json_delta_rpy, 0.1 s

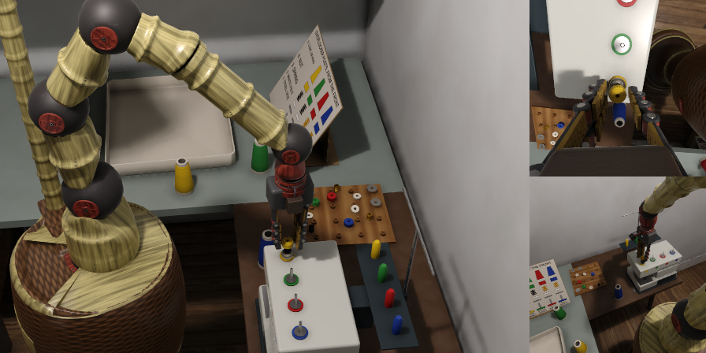R 392 -211 275, 0 1 -100, -97 23 0, 32. Base. Camera -168 -1185 1521, 33 65 -69, 89 -46 0

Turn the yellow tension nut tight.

{"arm": {"rotation": {"roll": 0.2, "pitch": -0.1, "yaw": 11.8}}}
